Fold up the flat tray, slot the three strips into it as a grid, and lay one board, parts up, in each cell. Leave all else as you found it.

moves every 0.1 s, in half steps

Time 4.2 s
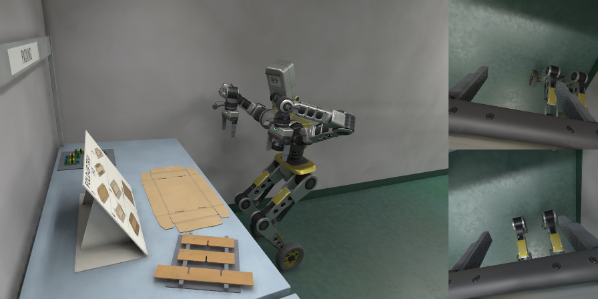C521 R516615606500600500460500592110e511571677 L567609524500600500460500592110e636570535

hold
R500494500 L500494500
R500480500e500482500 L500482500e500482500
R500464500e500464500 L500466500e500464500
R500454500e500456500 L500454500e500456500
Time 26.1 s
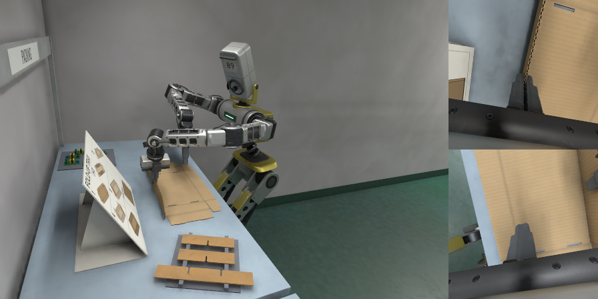C521 R469634541509594468410495457000e438571625 L438647511491598519591500543002e514586505

R523512624530500480500e472498562 L451506565500502500500e452500541
R519540608527500483500 L451506565e450498547
R511558567519502490500 L449506566
R505560527 L451506562
R501540506 L462506547
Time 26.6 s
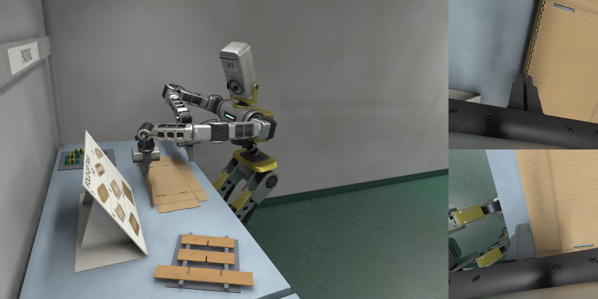C521 R473644564521597486410513459000e433574635 L425647528492598519591499542002e501587518

L475506534
L487506518
L495504507501500502540
L494504501500500500540
L491498500500500500534
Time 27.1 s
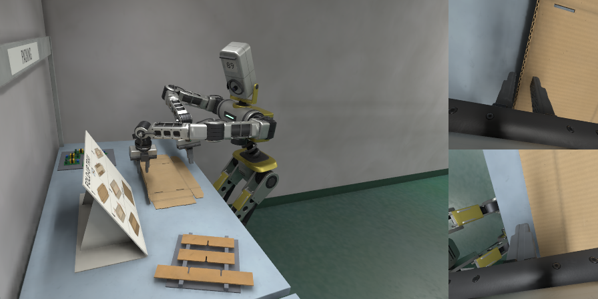C521 R473645564521597487410514459000e432575635 L421647532492598519591500541040e497588522

L490484498
L491470496501500502496
L496460497
L505456502498500501481
L522466504502500508500e535470454
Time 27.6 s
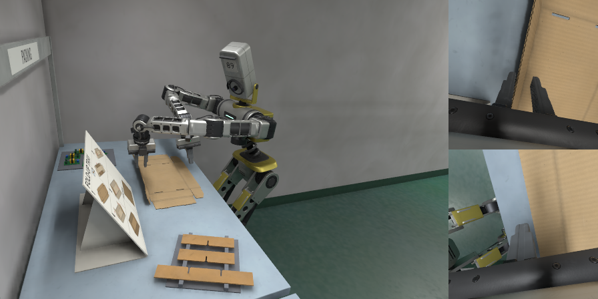C521 R473645564521597487410514459000e432575635 L420638532491598519591500541020e497584523

L540482508506500515500e562474424
L553490510508502519479e575482419
L563490516509502522500
L573490518510502524500
L574508515512502523500
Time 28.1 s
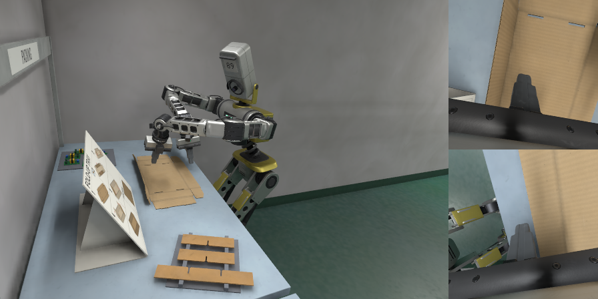C521 R473645564521597487410514459000e432575635 L435634536473593525590515541000e519580502

L562546515510502519500
R500502500 L542574512507502512500e549534472
L519576506503502505500e515532490
L505562502e499526498
L500544500
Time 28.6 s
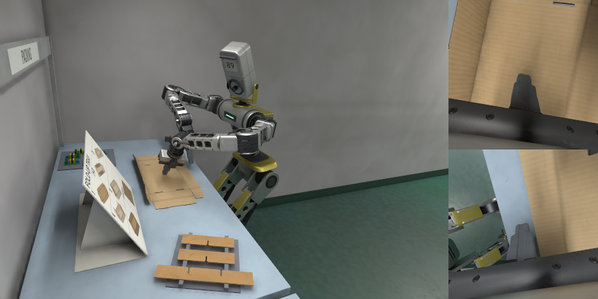C521 R473645564521597487410514459000e432575635 L445649538464588530589523540000e530588496

L498528501
L496522502
L496526502
L496526502
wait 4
R495502498
